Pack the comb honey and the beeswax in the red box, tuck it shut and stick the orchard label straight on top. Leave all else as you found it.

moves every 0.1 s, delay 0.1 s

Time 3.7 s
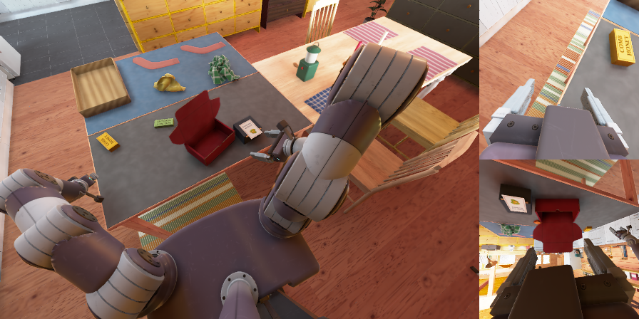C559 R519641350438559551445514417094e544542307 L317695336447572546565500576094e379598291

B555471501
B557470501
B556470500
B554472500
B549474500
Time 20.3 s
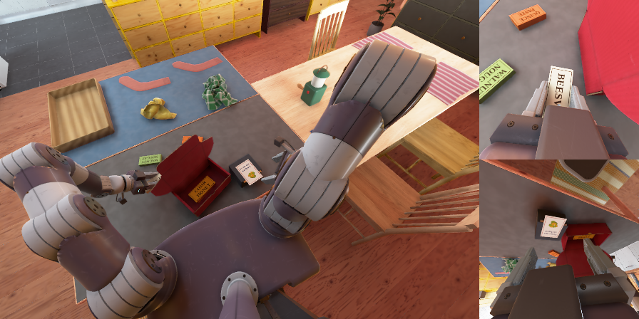C560 R530658327457588520453497412094e543540301 L404692334552573544564501423045e387585294

R532514489494499481500e503500502 L478489455500499499500
R534511492496499480500e503500502 L482489454500498499500
R536507498498500480500e503500501 L489490452500498500500
R536504504501501480500 L498492452499498500500
R536502507503502480500 L512495455499498500500
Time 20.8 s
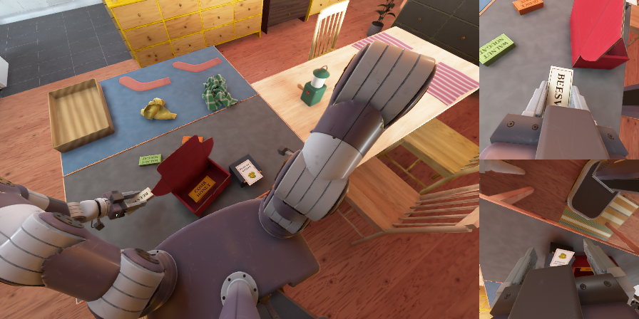C560 R549664321489599510454504411094e543541301 L394686309550573546567501425045e377578275

R537499508503502480500 L526498461500498499500
R537495509504502480500 L537499475500498499500
R535493509504501481500 L545500490499498500500
R531491513505500482500 L547501505499498500500
R525489518508498484500e496505493 L544501517500498500500e520501534
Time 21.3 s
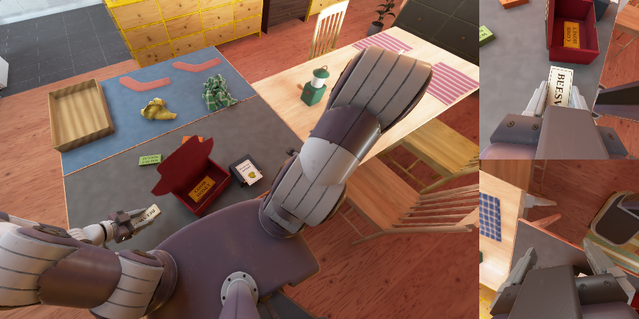C560 R569662325524596516456525414094e541541300 L409684292548574548570501429045e377574265

R514488526512495489500 L540501526500498500500
R503488533514492494500e495507489 L537501531500498499500
R492490534514490499500e500504497 L534501535500498499500
R483492533514489504500e504501502 L533501538500498500500
R474494528512489508500e509497508 L532500539501498500500e533497526
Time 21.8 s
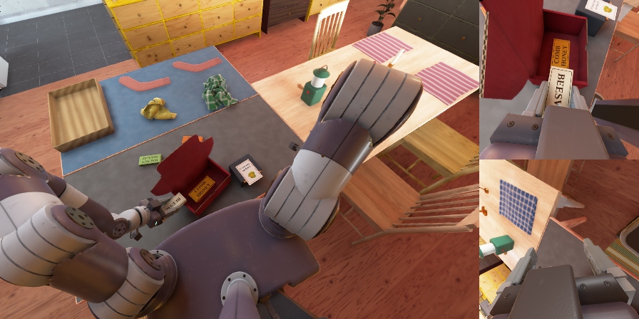C560 R576655339536585539471550418094e538543295 L433684306546574549573500431045e394575288

R467497522510489511500e509497508 L531500539501497500500e558496535
R469500515506490510500e507501504 L532501540e562494531
R477501510503492508500 L531501538500498500500
R486501505502496505500 L525500531
L517500522
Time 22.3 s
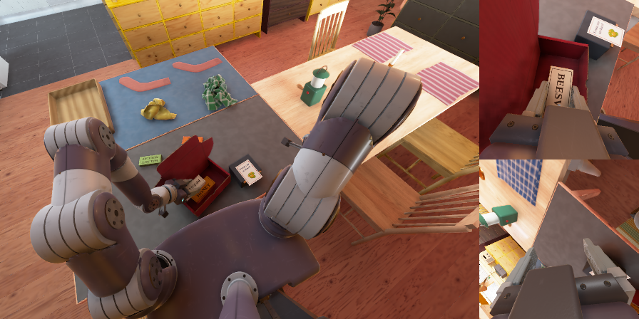C560 R563654349515581556477558422094e538543297 L451685327544574551575500434045e421574304

L508500512
L501500505
L498501502500499500500
hold
hold
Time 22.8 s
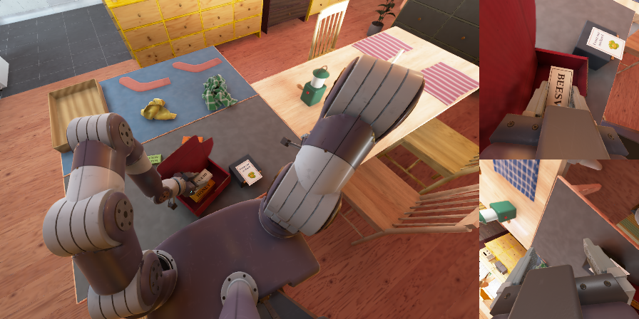C560 R562654349512581557477558422094e539542297 L457684333544574551576500435045e428574306

hold
hold
R497502501
R496502502
hold
hold
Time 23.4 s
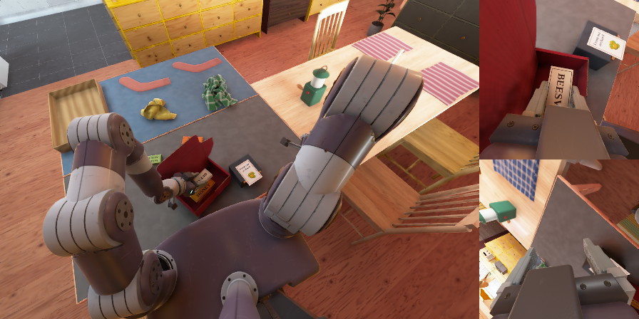C560 R562654350512581557477558422094e539543297 L457684333543574551576501435045e428574306

hold
L499512498
L500524497
L499532498
L498533499
L498527500
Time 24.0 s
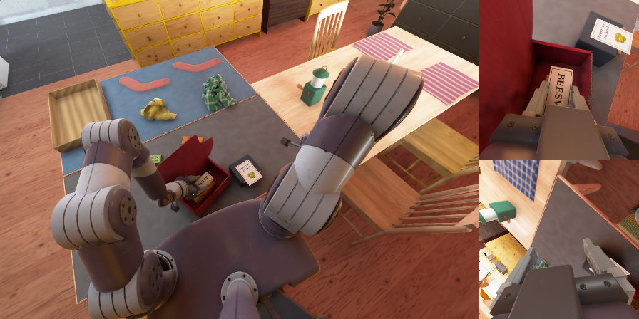C560 R561654350512581557477558422094e538543297 L457693332544574551576500435045e428583310

L498518499500500500500
L499509499
hold
hold
hold
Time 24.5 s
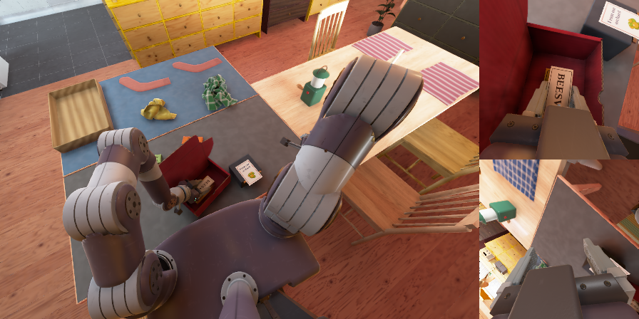C560 R562654350512581557477558422094e539543297 L457701332544574552576501435045e427592312

R497501501499489493460e507500506 L498501501500500500519
R497501501497478485460 L498500501
R498502501496469478460 L499491501
R498501501495463474476 L498480500
R498500500494460472500 L497468498
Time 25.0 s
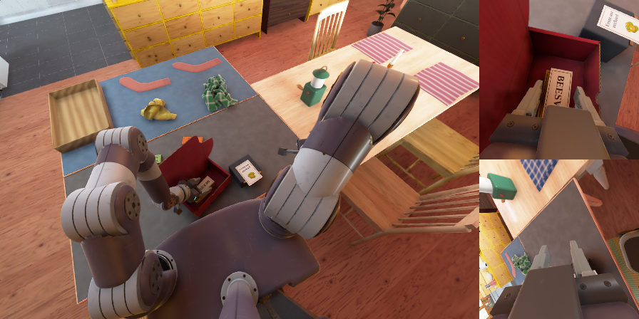C560 R561655350512581558522554419031e538544297 L457698332544574552576501435064e428590311

R498501500494460472500 L495461495500500499500
R497502501494460473500 L488463487502500497500
R498499502495460472500 L481469478504501496500
R498497502496460471500 L477474474504500496500
R498498502495459471500 L476478473504500496500
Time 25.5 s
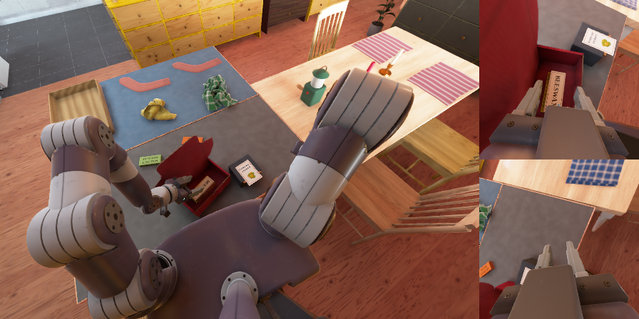C560 R561656349512582557591514461030e536545294 L451679324546570554576501435064e420572302

R499499502495459472500 L481483478504500496500
R499499502495460472500 L487489485503500497500
R499499502495460472500 L493496493
R498500502495460472500 L496500498
R499500502495460471500
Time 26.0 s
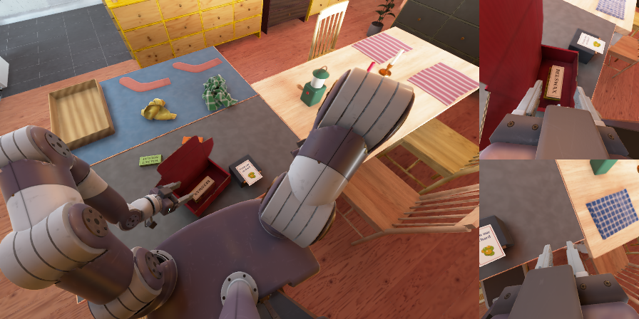C560 R561655349511582556586463536030e536545294 L444672315549565558576501435064e406567291

R498500502495460471500
R498499502495459472500
R498499501495459472500
R499499501495460472500
R499500502495461473500
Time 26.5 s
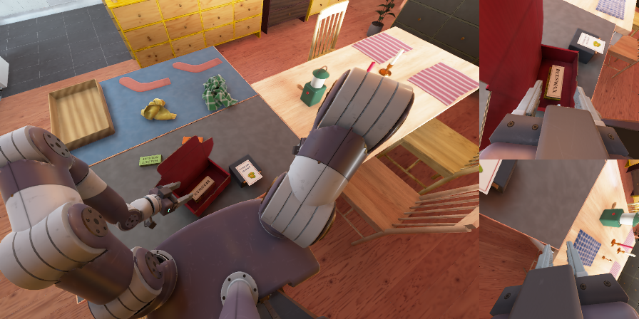C560 R561655349512582556509443581030e536545294 L444672315549565558576501435064e406567291

R498500503496466476500
R498499502497474481500
R498499501499486490500
hold
hold
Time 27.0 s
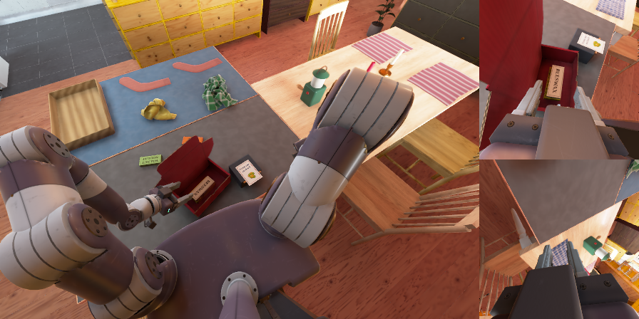C560 R561655349512582556454454576030e536545294 L444672315549565558576501435064e406567291

R499500502501500499500
hold
R498499502 B498498504
B491493515
B482486530
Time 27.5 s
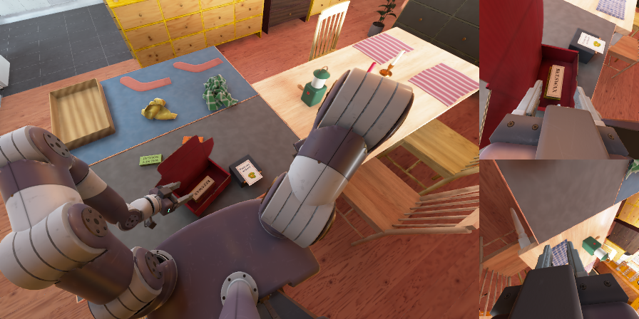C560 R562655349512581557454454576030e537545294 L444672315549565558576501435064e407567291

R502499500500500500500 B474478545
L502500501 B467472557
B463467565
B462465568
B462465568
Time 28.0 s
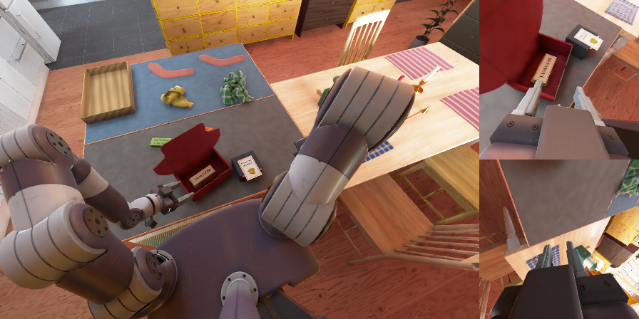C560 R562655351512581557454454576030e535544296 L444671316549566558576501435064e406567296

R496501501 B464468564
B469472556
B475478544
B483486529
B492494513
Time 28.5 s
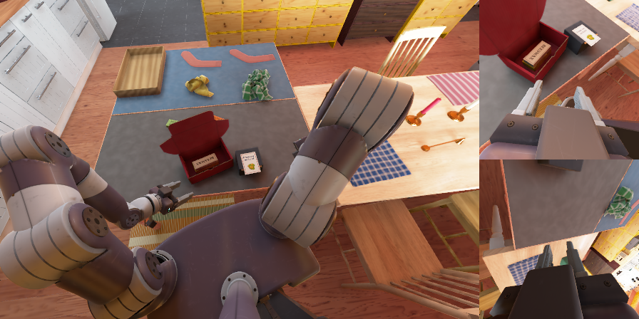C560 R561655351512581557454454576030e535544296 L443671316549565558576501435064e405567294

hold
hold
hold
hold
hold
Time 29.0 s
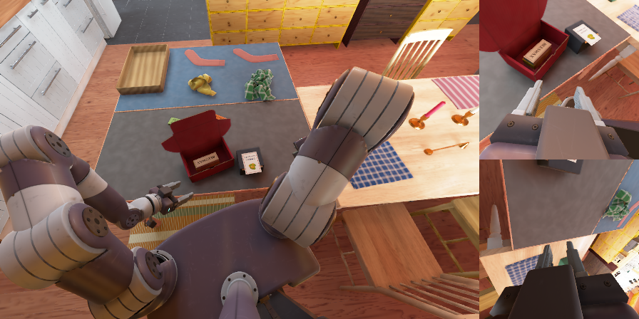C560 R562655350513581557454454576030e537544295 L444672316549565558576501435064e407567292

hold
hold
hold
hold
R490503508497499503500 L492500509500502500465
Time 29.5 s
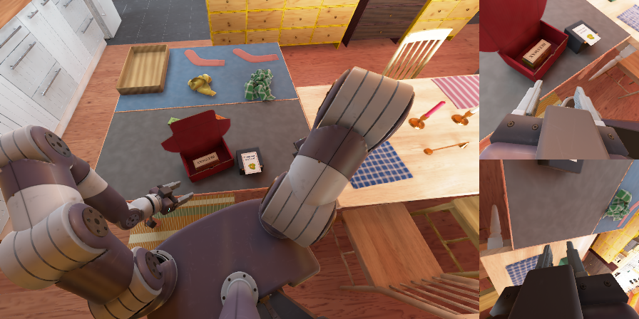C560 R562655350512581557454454576030e537544295 L444671316549565558576501435064e407567292

R481505515493499506500 L483499518500505500500
R473507522489498509500 L476498526500507499500
R468507528487497512500 L471497532500509499500
R468507528488497512500 L470497533499509500500
R470508526489498511500 L471497532500508500500
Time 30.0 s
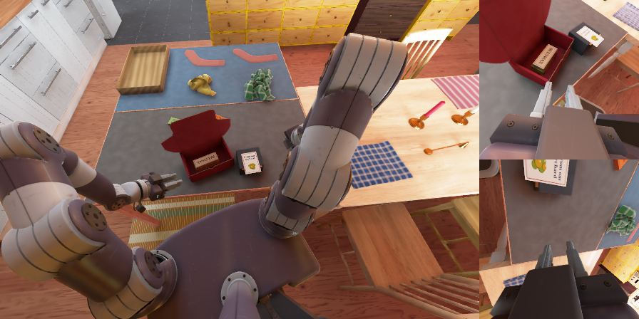C560 R550657361497591542458461582030e539541310 L433670328555565551568500426029e404565293

R472507523489498511500 L473497529500507500500
R472506522490497511500 L474497527500507500500
R472505522490497511500 L474497527500507500500
R470504524488498512500 L471497530500508499500
R468505527486498512500 L468498534500509499500
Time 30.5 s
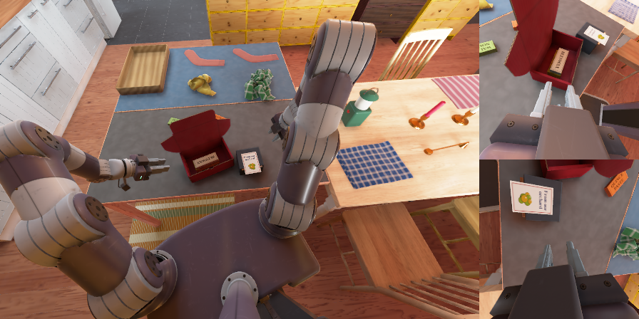C560 R535661374476594522461469587030e539545328 L419668344562566542556500417029e399568296

R467506528486497513500 L467498536500509500500
R466506528486497513500 L469498534500508500500
R467504528486497513500 L476498527501507500500
R467504528487497514500 L483499519501505500500
R466504529487498514500 L490500510
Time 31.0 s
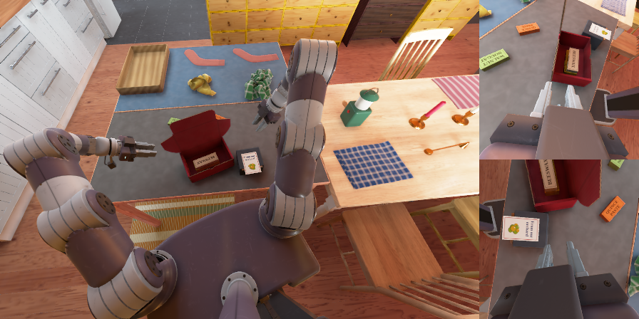C560 R517663389454589495461485591030e536559343 L405666360568566531542500409029e394582301

R466504530487498514500 L496500504
R466504529487498514500
R468503528487498514500
R474503523489498512500
R482502516492499508500
